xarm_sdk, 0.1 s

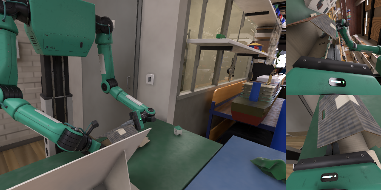R 465 29 36, -18 80 -57, 98 21 -2, 1. L 450 162 107, 7 -100 -7, -41 -9 91, 1. Base. Camera 1081 -341 488, -69 69 -24, 69 72 7
right.set_servo_cartesian([464.7, 28.5, 35.7, -178.0, -55.3, 100.2])
right.set_gripper_position(10)
left.set_servo_cartesian([449.9, 162.5, 107.3, 94.3, -24.6, 2.1])
left.set_gripper_position(9)
base.move(0.0, 0.0, 0.0)

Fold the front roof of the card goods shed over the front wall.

right.set_servo_cartesian([464.7, 28.7, 35.4, -177.9, -55.2, 100.1])
right.set_gripper_position(0)
left.set_servo_cartesian([453.8, 163.0, 105.4, 94.3, -25.6, 2.1])
left.set_gripper_position(0)
base.move(-0.1, 0.1, 0.0)
